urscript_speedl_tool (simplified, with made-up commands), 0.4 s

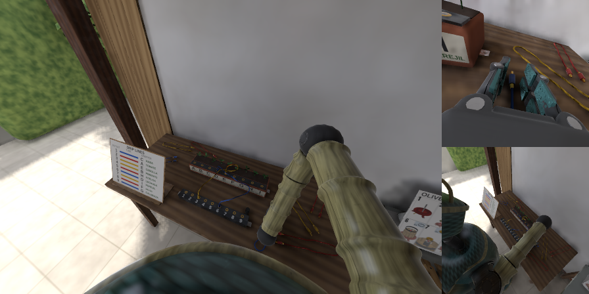R 334 831 418, 53 33 78, 83 0 -56, 32. Base. Head 23 42. Camera 861, 0 66 75, 100 0 0

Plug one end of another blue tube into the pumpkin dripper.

speedl(in_tool([0.007, 0.001, -0.001, -0.04, -0.01, 0.00]), a=5)
rq_move(204)
set_base([0.000, 0.000, 0.000])
set_head([0.00, 0.00])
